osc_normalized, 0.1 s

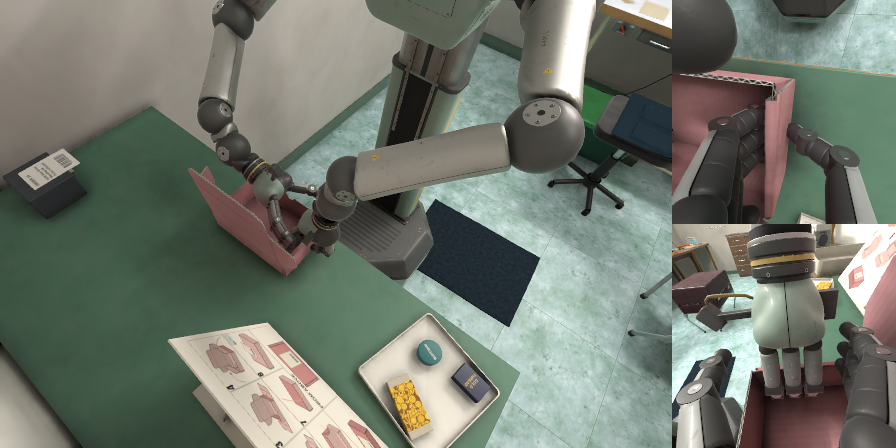R 524 69 890, -2 94 -33, 100 2 -2, 120, tips 0 -70 145, 23 68 147, 0 68 147, -23 68 147. L 532 82 811, 1 -25 -97, -2 97 -25, 4, tips 0 10 142, 23 -11 145, 0 -11 145, -23 -11 144. Base. Camera 867 364 1577, -46 -30 -84, -63 78 7

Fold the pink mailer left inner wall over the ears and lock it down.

[-0.003, 0.005, -0.006, 0.000, 0.000, 0.000, -0.90, 0.000, 0.000, 0.000, 0.000, 0.000, 0.000, 0.000, 0.000, 0.000, 0.000, 0.000, 0.000, 0.000, 0.000, 0.000, 0.000, 0.000, 0.000, 1.00, 0.000, 0.000, 0.000, 0.000, 0.000, 0.000, 0.000, 0.000, 0.000, 0.000, 0.000, 0.000, 0.000, 0.000, 0.000]
